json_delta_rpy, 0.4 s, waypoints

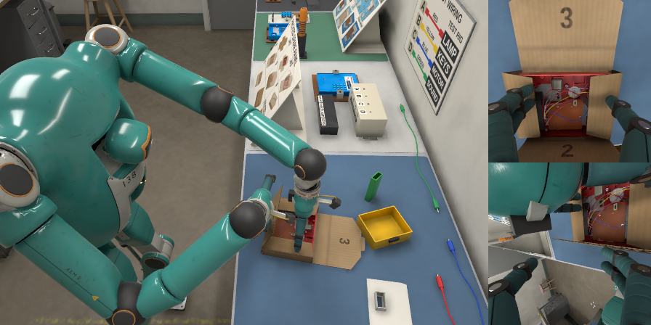R 477 8 120, 10 75 -65, -11 -65 -76, 96, tips 0 -57 146, 12 55 147, -12 56 146. L 571 -8 44, 0 -1 -100, -12 -99 1, 108, tips 0 64 145, 12 -62 147, -12 -61 147. Base. Camera 534 -596 881, -13 69 -72, 99 15 -3

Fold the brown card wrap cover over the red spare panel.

{"right": {"position": {"x": 11.6, "y": 0.5, "z": -11.9}, "rotation": {"roll": 1.0, "pitch": -1.4, "yaw": -3.5}, "thumb": {"thumb_x": 0.0, "thumb_y": -0.1, "thumb_z": -0.1}, "index": {"index_x": 0.0, "index_y": 0.7, "index_z": 0.1}, "middle": {"middle_x": 0.0, "middle_y": 0.7, "middle_z": -0.6}}, "left": {"position": {"x": -1.0, "y": 0.6, "z": -4.3}, "rotation": {"roll": 1.0, "pitch": 0.3, "yaw": -0.3}, "grip": 0.85, "thumb": {"thumb_x": 0.0, "thumb_y": -2.9, "thumb_z": 0.3}, "index": {"index_x": 0.0, "index_y": 0.6, "index_z": -0.1}, "middle": {"middle_x": 0.0, "middle_y": 0.8, "middle_z": -0.1}}, "base": {"forward": -0.2, "left": -0.4, "turn_left": 0.0}}
